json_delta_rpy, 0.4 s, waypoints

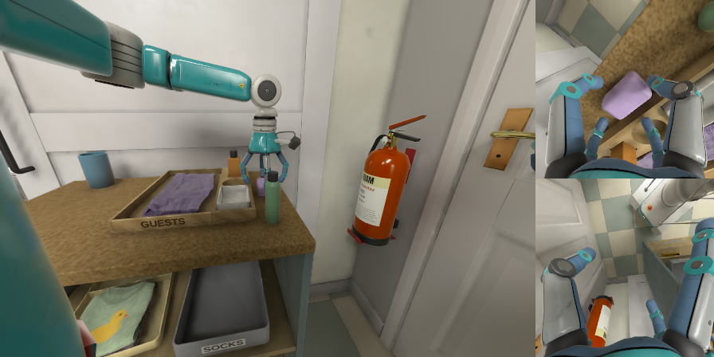R 434 -71 170, 0 -1 -100, 0 100 -1, 98, tips 0 -56 123, 96 0 108, 0 56 123, -96 0 108. L 473 383 40, -1 1 -100, -63 -77 0, 77, tips 0 46 123, 45 0 123, 0 -45 123, -45 0 123. Base. Head 43 20. Camera 145 64 209, 69 64 -34, 68 -73 0

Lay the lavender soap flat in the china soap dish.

{"right": {"position": {"x": -0.1, "y": -0.9, "z": 0.4}, "thumb": {"thumb_x": 0.0, "thumb_y": -0.2, "thumb_z": 0.0}, "index": {"index_x": 0.4, "index_y": 0.0, "index_z": -0.4}, "middle": {"middle_x": 0.0, "middle_y": -0.1, "middle_z": -0.1}, "ring": {"ring_x": -0.2, "ring_y": 0.0, "ring_z": -0.2}}, "left": {"position": {"x": -0.8, "y": 0.2, "z": -7.9}, "grip": 0.38, "thumb": {"thumb_x": 0.0, "thumb_y": -16.6, "thumb_z": -2.5}, "index": {"index_x": -22.4, "index_y": 0.0, "index_z": -4.1}, "middle": {"middle_x": 0.0, "middle_y": 22.6, "middle_z": -4.6}, "ring": {"ring_x": 22.3, "ring_y": 0.0, "ring_z": -4.4}}, "base": {"forward": 0.0, "left": -0.1, "turn_left": 0.1}}
